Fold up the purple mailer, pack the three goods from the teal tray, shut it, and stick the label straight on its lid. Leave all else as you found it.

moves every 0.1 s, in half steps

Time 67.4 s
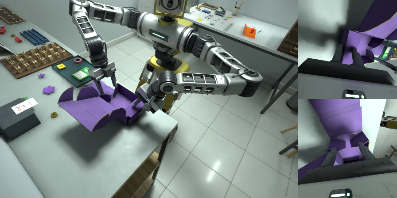C546 R469635396521597484563499577069e427572469 L502636368455589509429458557030e600586365

L486518490467492485500
L487522487466494484500
L491524489476496489500
L495524489
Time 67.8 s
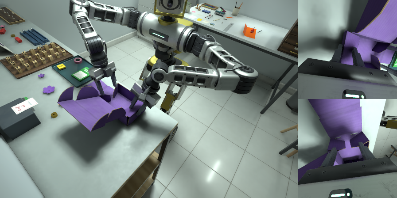C546 R469635396521596484564499577069e427572469 L500636367461592491425474561031e593582364

hold
hold
R497516502503498501496
R490518504
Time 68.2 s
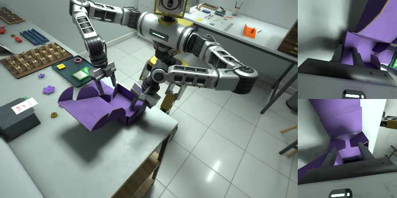C546 R469635396521596484563499577065e427572469 L500636367461592491425474561031e593582364

R487520506
R487520506
R486520504
hold
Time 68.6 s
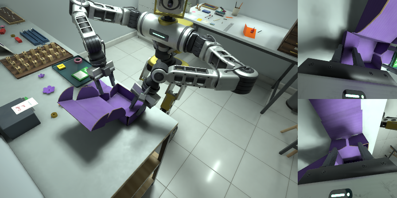C546 R467635397521596484563499578064e426573471 L500636367461592491425474561031e593582364

R491520501503502501500
hold
hold
hold
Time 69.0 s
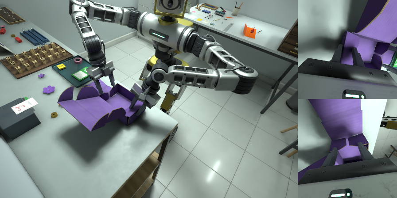C546 R467635397522596483563499577064e426573471 L500636367461592491425474561031e593582364

L501512490508500502500
L502504492519502507500
L501498494521502511500
L500492500517502508500
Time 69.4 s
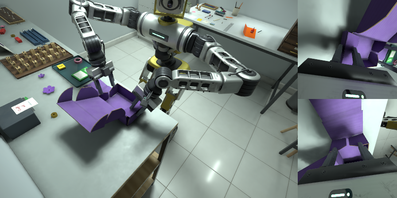C546 R467635397521596483563500577064e426573471 L500636367455589503428462558030e597585364

L496494505510500505500
L493498507
L493502507499500498500
R497520502 L493504504498502497500
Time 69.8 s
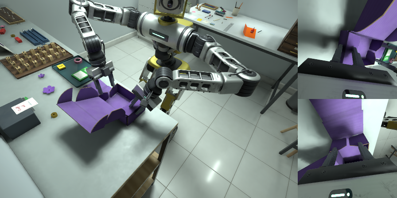C546 R467635397521596483563500578064e426573471 L499635368454589505429460558030e597585364

L495504503
hold
hold
L499504498
hold
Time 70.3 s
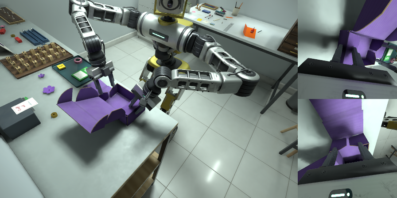C546 R467635397521596483563500578064e426572472 L499635369455589505429461558030e596585364

hold
L495510496492498495500e487486499
L494516494485496491500e479484497
L493518493479496489500
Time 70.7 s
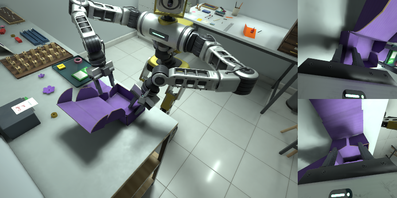C546 R467635397521596483563500578064e426572471 L499637368459591498426468559030e594583364

L494518490481498488500
L495512492487498491500
hold
hold
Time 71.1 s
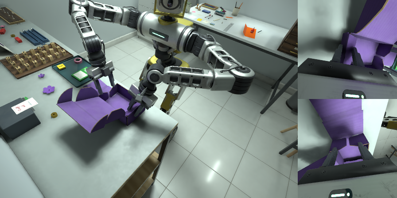C546 R467635397521596483563500577064e426572471 L498639367463592490424476561030e590582363

hold
L499512491482498497496
L498518485462496496500
L497520481454496498496
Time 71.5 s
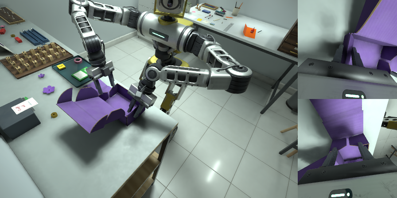C546 R467635397521596483563500577064e426572471 L498641366465590474423488563024e587581363

L496516479454496503496
L496516479460496508500
L494514483468498513500
L495518489481500507500
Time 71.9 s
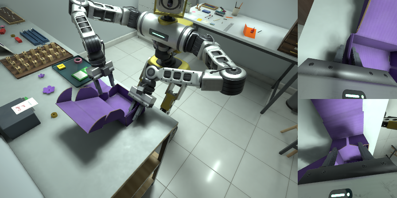C546 R467635397521596483563500577064e426572471 L497644363460577450422500563023e583583363

L498520494491500501500
L500520496494500494500
L499520498494500490500
L497522499494500490500
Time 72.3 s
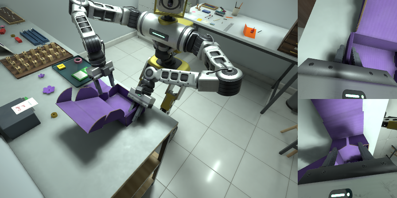C546 R467635397521596483563500577064e426572471 L497645363463576447422506563022e581584362

L497522499495500492500
hold
L500512496
R498502497500500500500 L499502498500500500500
